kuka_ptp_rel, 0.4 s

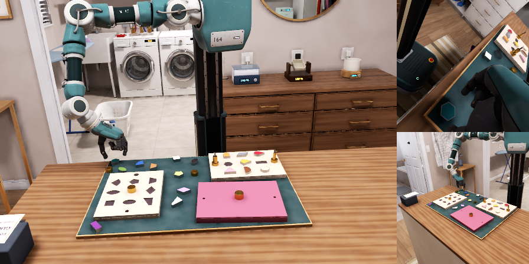R joints 14 95 -73 88 151 -52 -140, 211 -463 934, 0 0 -100, 1 100 0, 34, tips 15 13 124, 15 81 125, 6 44 74, -10 40 66, -21 39 60. Torso joints 883. Base. Camera 1405 -462 1495, -89 24 -39, 27 96 -4

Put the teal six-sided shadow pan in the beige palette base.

PTP_REL {A1 -0.30, A2 -0.53, A3 -0.77, A4 -1.00, A5 1.25, A6 0.22, A7 -1.37}
GRIP(34.2)
